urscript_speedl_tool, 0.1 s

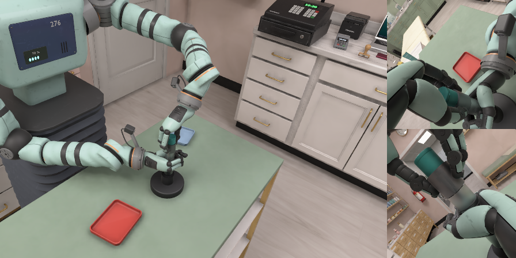R 32 561 617, 83 0 55, 55 1 -83, 0, tips 19 52 93, 17 35 60, 4 33 58. L -10 504 583, 1 100 1, 55 -1 83, 20, tips 12 -21 104, 21 -53 106, 5 -54 105. Base. Camera 664, 6 61 79, 99 -10 0

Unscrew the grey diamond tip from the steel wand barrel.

speedl(in_tool([0.000, 0.000, 0.000, 0.00, 0.00, 0.00]), a=5) # right
rq_move(255) # right
set_thumb([0.000, 0.000, 0.000]) # right
set_index([0.000, 0.000, 0.000]) # right
set_middle([0.000, 0.000, 0.000]) # right
speedl(in_tool([-0.002, 0.007, -0.009, -0.04, 0.00, -2.07]), a=5) # left
rq_move(238) # left
set_thumb([0.010, -0.010, -0.010]) # left
set_index([-0.002, 0.001, -0.011]) # left
set_middle([0.000, 0.000, 0.000]) # left
set_base([0.000, 0.000, 0.00])
